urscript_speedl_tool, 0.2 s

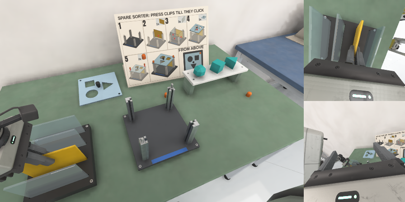R 185 -63 144, -81 7 59, 58 25 77, 110. L -261 367 135, 27 96 11, 35 0 -94, 4. Base. Head -14 48. Camera 460, 0 74 67, 100 0 0

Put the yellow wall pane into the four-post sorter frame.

speedl(in_tool([0.000, 0.000, 0.000, 0.00, 0.00, 0.00]), a=5) # right
rq_move(0) # right
speedl(in_tool([0.008, 0.000, -0.026, 0.00, 0.00, 0.00]), a=5) # left
rq_move(255) # left
set_base([0.000, 0.000, 0.00])
set_head([0.00, 0.00])
